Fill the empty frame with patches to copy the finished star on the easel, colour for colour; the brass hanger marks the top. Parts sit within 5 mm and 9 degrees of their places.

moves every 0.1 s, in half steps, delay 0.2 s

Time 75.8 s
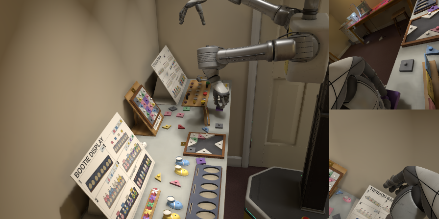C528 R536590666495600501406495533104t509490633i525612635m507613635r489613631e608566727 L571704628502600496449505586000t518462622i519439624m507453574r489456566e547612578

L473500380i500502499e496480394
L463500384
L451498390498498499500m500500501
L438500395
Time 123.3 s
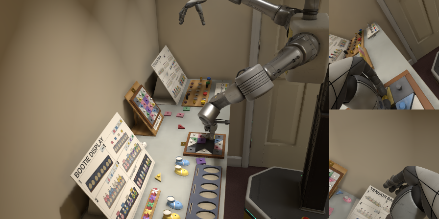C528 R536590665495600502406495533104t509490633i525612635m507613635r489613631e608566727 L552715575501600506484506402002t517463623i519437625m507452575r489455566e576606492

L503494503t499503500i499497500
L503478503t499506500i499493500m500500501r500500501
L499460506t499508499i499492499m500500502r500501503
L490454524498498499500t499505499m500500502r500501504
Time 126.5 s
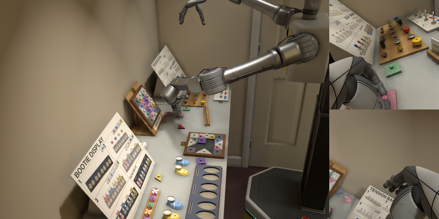C528 R536590665495600502406495533104t509490633i525612635m507613635r489613631e608565727 L514717641521598506501505400000t518462623i519438625m507453580r489456571e549628553

Lt500497498
Lt500495499i501505498m500500496r500500497
L503496499t500496500m500500497r500500497
L503474499i500504499m500500497r500500497
L506452496t500497499m500500497r500499497e495468487
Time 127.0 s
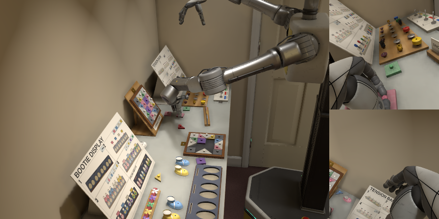C528 R536590666495600502406495533104t509490633i525612635m507613635r489613631e608565727 L514717641521598505501505400000t518462622i519439623m507453576r489456568e549628553

L514442478i500503499e495456467
L523448456t500497499m499500500r500499500e498454449
L533460427500498500500r500500501
L545472406501496498500m500500502
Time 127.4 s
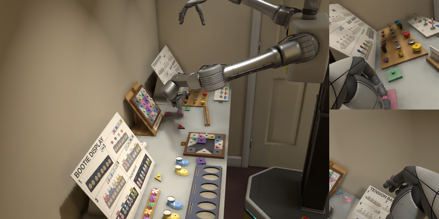C528 R536590666495600502406495533104t509490633i525612635m507613635r489613631e608565727 L516708638520598505501505400000t518462622i519439624m507453573r489455565e548619544

L550484393501496498500t500498499i500502499r500500501
L551494391
L551498391499498497500m500500501r500500501e541478409
L551500391499496497500e546478413
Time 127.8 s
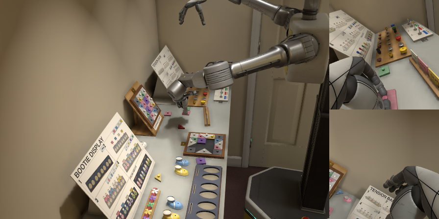C528 R536590665495600502406495533104t509490633i525612635m507613635r489613631e608566727 L524703618520598506504506400000t518462622i519438624m507453574r489455566e555612522

L551500391e552480415
L553500392501496498500e556482420
L553502392e558482427
L550508393498498499500
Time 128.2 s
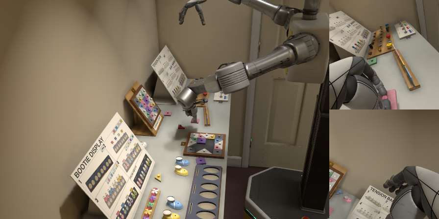C528 R536590665495600502406495533104t509490633i525612635m507613635r489613631e608565727 L535703594520598507506506400000t518462622i519438624m507453575r489455566e566606503

L547516400498498499500
L541520415499498497500
L528524445499498497500
L514522471
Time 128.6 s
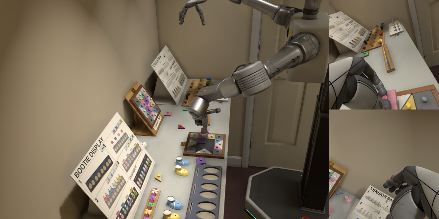C528 R536590665495600502406495533104t509490633i525612635m507613635r489613631e608565727 L545706572519598508509506401000t518462622i519438624m507453575r489455567e578603490

L507514490
hold
hold
hold
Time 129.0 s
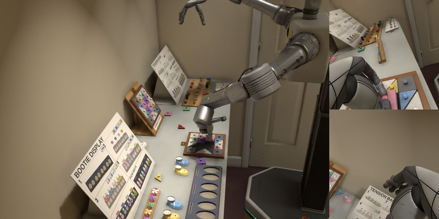C528 R535590665495600502406495533104t509490633i525612635m507613635r489613631e608565727 L548710566520598508510506401000t518462622i519438624m507453575r489455567e580604489

L503504503499502502500
L504512506499504502500
L505516504
L504514502
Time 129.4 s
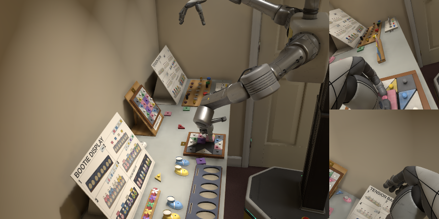C528 R536590665495600502406495533104t509490633i525612635m507613635r489613631e608565727 L548711567520598507508505400000t518462622i519438624m507453575r489455567e579605489

L502510501
L504508502
L504506502
L504506502
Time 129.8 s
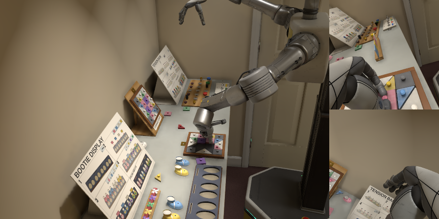C528 R536590665495600502406495533104t509490633i525612635m507613635r489613631e608565727 L548714567520598507508505400000t518462622i519438624m507453575r489455567e579607490

hold
hold
hold
Lt500499500i500501500
L502496501t500501500i500501500
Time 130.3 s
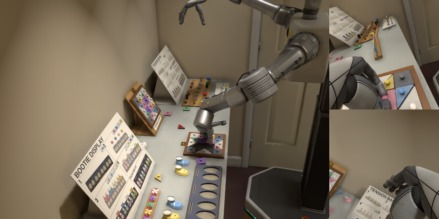C528 R536590665495600502406495533104t509490633i525612635m507613635r489613631e608565727 L548715567520598507508505400000t518462622i519438624m507453575r489455567e579608490

Li500499500
Lt500501500
Lt500501500i500499500
L504494502t500501500i500498500
L504476502t499505500i499495500e497486503
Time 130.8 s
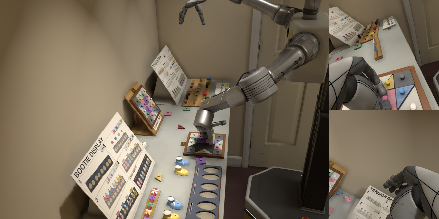C528 R536590665495600502406495533104t509490633i525612635m507613635r489613631e608565727 L548715567520598507508505400002t517464622i519437624m507453575r489455567e579608490

L502458501t499508500i499491500m500500502r500501502e501472498
L502452501t499506500r500501503
L502458501500498500500m500500502r500501504
L494468493500490500500i500499499m500500503
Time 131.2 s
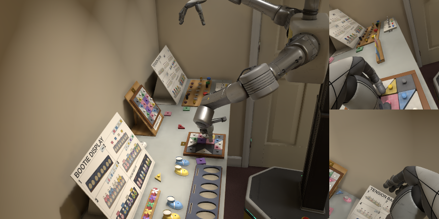C528 R536590665495600502406495533104t509490633i525612635m507613635r489613631e608566727 L548708567520598507508505400013t516470622i518429624m507453577r489456568e580602489

L484478482500480500500
L466488463498458504500m500500502
L452496449497440507500
L461496459499448508500
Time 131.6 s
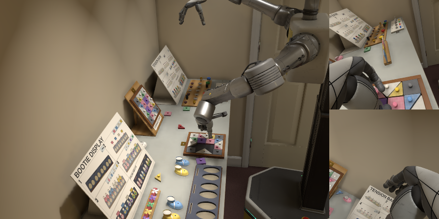C528 R536590665495600502406495533104t509490633i525612635m507613635r489613631e608566727 L544704563518598509525505403014t516471622i518428623m507453579r489457571e584597486

L476496475499468506500e498476504
L485498485498478504500
Re496504498 L486500487499482502500e503500499
L486498487499482502500e527532477
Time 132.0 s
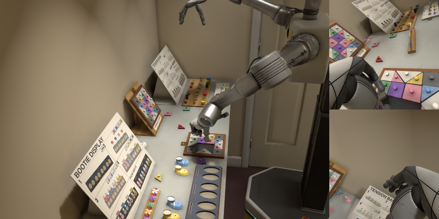C528 R536590665495600502406495533104t509490633i525612635m507613635r489613631e608565727 L536703556511599512551505414014t516471622i518428623m507453580r489457571e585591485

L486498481498480504500e539546469
L490496483500480504500
L489498484500480504500
L482498481498476504500
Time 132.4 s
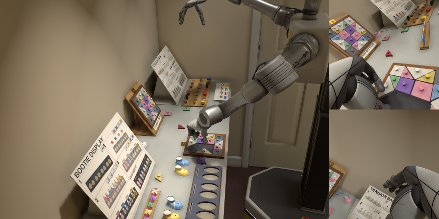C528 R536590665495600502406495533104t509490633i525612635m507613635r489613631e608566727 L533703553509599513562505422014t516471622i518428623m507453580r489457571e592598480

Re496502498 L472500473497464503500e533546479
Re496502498 L464500463496452505500e534552482
L456498455495444507500e535562485
L446498444493434506500e531570489
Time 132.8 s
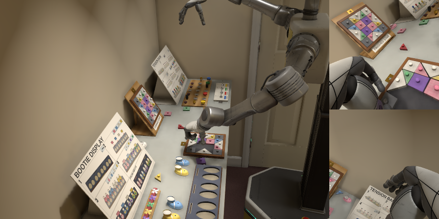C528 R536590666495600502406495533104t509490633i525612635m507613635r489613631e608566727 L527703547504599512580504440014t516471622i518428623m507453580r489457571e599606476

L436498436491422505500e518576499
L432500431489414504500e498572510
L429498432489416504500
L428498434490426502500
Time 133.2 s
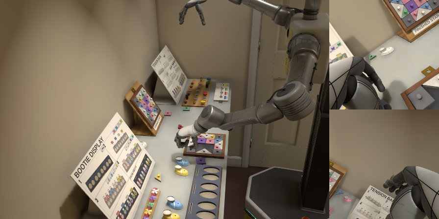C528 R536590665495600502406495533104t509490633i525612635m507613635r489613631e607566727 L513703533496600506599504490014t516471622i518428623m507453580r489457571e603619475

L431498433491440501500
L431504433494462499500
L430510435496482500500
L435520439
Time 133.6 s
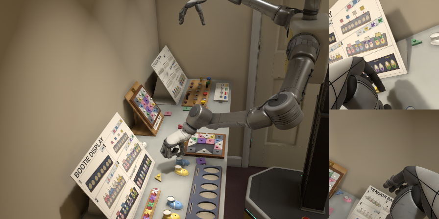C528 R536590665495600502406495533104t509490633i525612635m507613635r489613631e607566727 L497704518495600500594505533014t516471622i518428623m507453580r489457571e597629480

L445526446
L465534465e474524526
L483534484e480522522
L493520495e489520515
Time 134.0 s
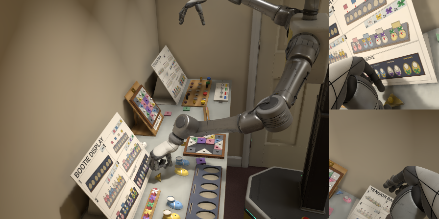C528 R536590665495600502406495533104t509490633i525612635m507613635r489613631e608566727 L485710506495600499593505535014t516471622i518428623m507453580r489457571e592633485

L500506500
L503498503
hold
hold
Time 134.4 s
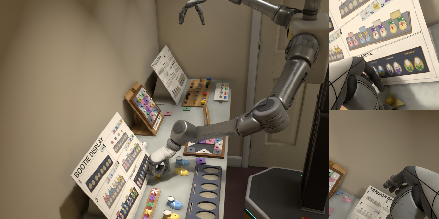C528 R536590665495600502406495533104t509490633i525612635m507613635r489613631e608566727 L484713506495600498593506535014t516471622i518428623m507453580r489457571e591636486

hold
L502506501t501496500i500503500
L504514502t501495500i500504500
L504514502t501495500i500504500
L504510502t501495500i501504500
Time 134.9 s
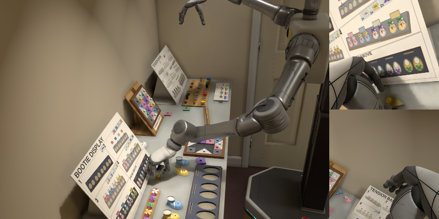C528 R536590665495600502406495533104t509490633i525612635m507613635r489613631e608566727 L484714506495600498593506535012t516469622i518429623m507453580r489457571e591637487

Lt501495500i501504500
L502500501t501495500i501504500
Lt501495500i500504500
Lt500498500i499502500
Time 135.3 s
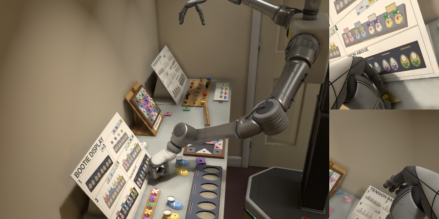C528 R536590665495600502406495533104t509490633i525612635m507613635r489613631e608566727 L484717506495600498593506535003t517463622i519434623m507453580r489457571e591638488

Lt500498499i500502499
Lt500496498i501504498m500500497r500500497
Lt500496498
Lt500495499i500504499m500500496r500500497
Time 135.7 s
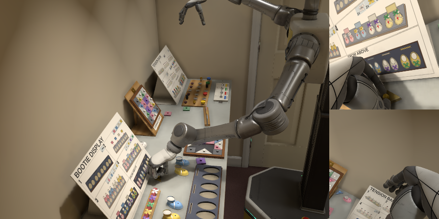C528 R536590665495600502406495533104t509490633i525612635m507613635r489613631e608566727 L484717506495600498593506535001t518461622i519435624m507453580r489457571e591638488

L504492502i500503499m500500497r500500497
L504472502t500497499i500502499m500500497r500500497
L504452502500504500500t500498499m500500497r500499498
L509446508500518500500i500502499
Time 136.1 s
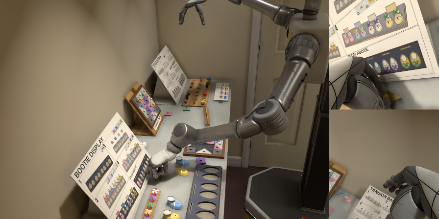C528 R536590665495600502406495533104t509490633i525612635m507613635r489613631e608566727 L484716506495600498593506535000t518460622i519437623m507453575r489457566e591637487

L514450517500534500500t499499500m499500500
L522460525500554500500m500500501r500500501
L528472532501570498500i500501500m500500502
L531484535501578498500
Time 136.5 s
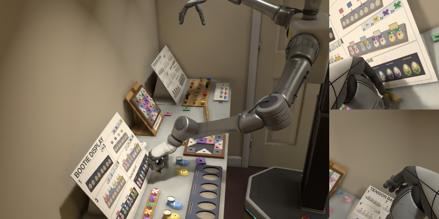C528 R536590665495600502406495533104t509490633i525612635m507613635r489613631e608566727 L486706508494600499598506518000t518460622i519437623m507453573r489456565e594626482

L528492536501578498500r500500501
L524496530502566501500t500498499i501502499
L521494522502552501500t499498499m500500501
L520494519500546500500t499498499i500502499
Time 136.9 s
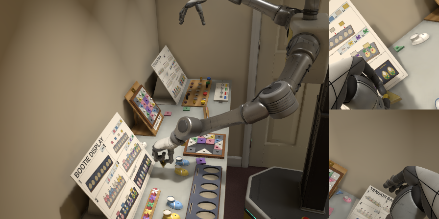C528 R536590665495600502406495533104t509490633i525612635m507613635r489613631e608566727 L492704515495600501593505463000t518460622i519436624m507453574r489456566e591612481

L520494524501550498500t500498500e487514510
L525496533501564498500t499498500e497556507
L531496539501578498500e492570514
L533496540501584498500e473562528
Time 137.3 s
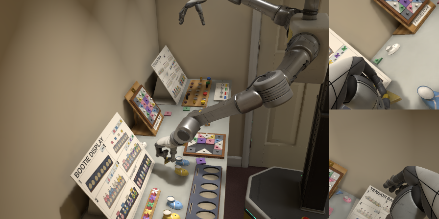C528 R536590665495600502406495533104t509490633i525612635m507613635r489613631e608566727 L495704520495600503573505432000t518460622i519436623m507453575r489456567e589612482

L532498542502584496500
L532496542502584496500
L533498540501584498500
L533496540501584498500
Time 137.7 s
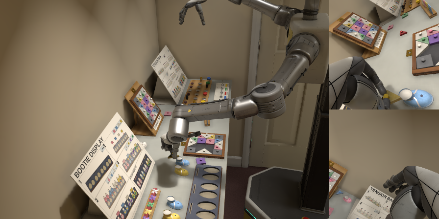C528 R536590665495600502406495533104t509490633i525612635m507613635r489613631e608566727 L502704528498600505522505402000t518460623i519436623m507453575r489456567e584623488

L533496540499584497500e443524562
L533496540499584497500e442518564
L532498542499586497500e446514566
L534498543499586497500e452510562
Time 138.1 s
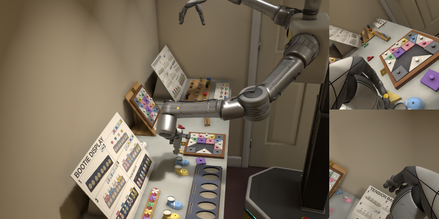C528 R536590665495600502406495533104t509490633i525612635m507613635r489613631e608566727 L508703536501600505461505408000t518460623i519436623m507453575r489456567e574627498

L533496540498584499500e457504555
L533496540498584499500
L533496540498584499500
L535498541498584499500e465492546
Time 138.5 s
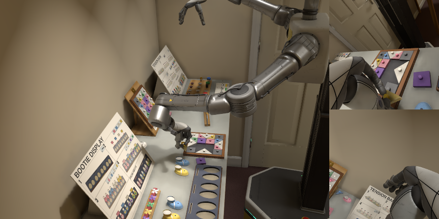C528 R536590665495600502406495533104t509490633i525612635m507613635r489613631e608566727 L515703544504600504415505448000t518460623i519436623m507453575r489456567e567628507

L533500540496584498500e461466546
L533502540498584499500e464466543
L534506538498582499500e469474541
L531512533498576499500e479492534
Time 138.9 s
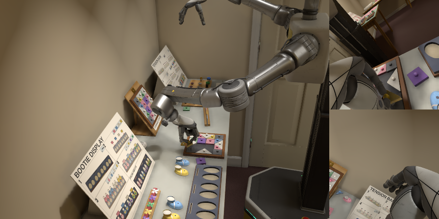C528 R536590665495600502406495533104t509490633i525612635m507613635r489613631e608566727 L522704552505600500400505508000t518460623i519436623m507453575r489456567e561623514

L527516529498564499500e481496533
L519522521500542500500e483496530
L510522513500522500500e487500525
hold
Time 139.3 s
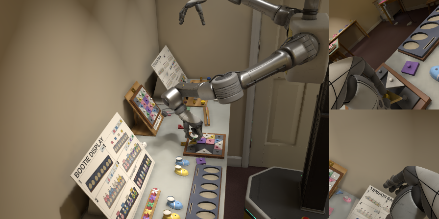C528 R536590665495600502406495533104t509490633i525612635m507613635r489613631e607566727 L527707558505600497417505556000t518460623i519436623m507453575r489456567e557620520

L502502501
hold
hold
L505500504500516500500
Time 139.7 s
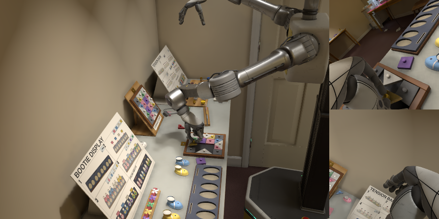C528 R536590665495600502406495533104t509490633i525612635m507613635r489613631e607566727 L528710559505600497421506561000t518460623i519436623m507453575r489456567e557621521

L503502508500530500500
L503506508500524500500
L503508503
L504512500
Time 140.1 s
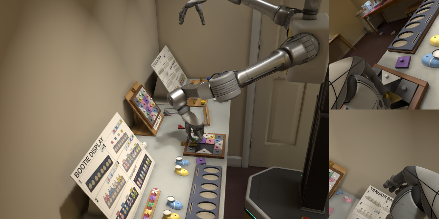C528 R536590665495600502406495533104t509490633i525612635m507613635r489613631e607566727 L528710560505600496429506571000t518460623i519436623m507453575r489456567e556622522

L503512499499500502500
L500510500
L497508501
L497506501
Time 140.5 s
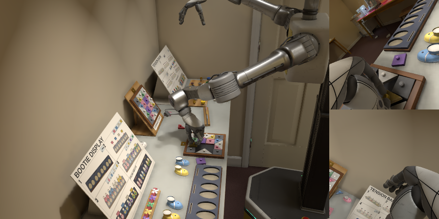C528 R536590665495600502406495533104t509490633i525612635m507613635r489613631e607566727 L528713560504600496431506572000t518460623i519436623m507453575r489456567e556623523

L497504501
hold
hold
hold
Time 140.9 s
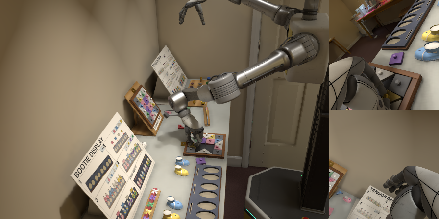C528 R536590665495600502406495533104t509490633i525612635m507613635r489613631e607566727 L527715560504600496431506572000t518460622i519436623m507453575r489456567e556624524

Lt499499499
L502496501i500501500
Lt500501500i500499500
hold
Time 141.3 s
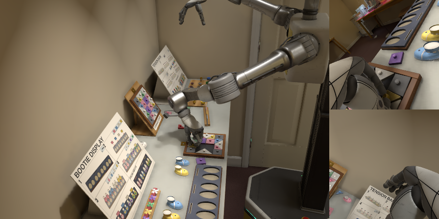C528 R536590665495600502406495533104t509490633i525612635m507613635r489613631e607566727 L527715560504600496431506572000t518460622i519436623m507453575r489456567e556624524

Lt500501500i500499500
L504494502t500501500i500499500
L504476502t499503500i499497500
L500458504500496500500t499508500i499493500m500500501r500500501
